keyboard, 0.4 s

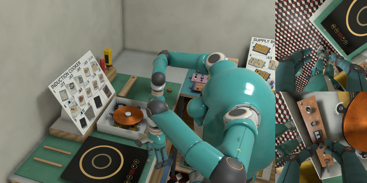R 102 907 1124, -1 100 -2, -84 0 54, 17, tips 0 -18 146, 12 16 146, -12 16 147. L 69 777 708, 0 100 1, -44 -1 90, 51, tips 0 35 145, 12 -33 146, -12 -34 146. Base. Camera 976, 0 55 83, 100 -1 0

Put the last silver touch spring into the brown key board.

R> r6 z2
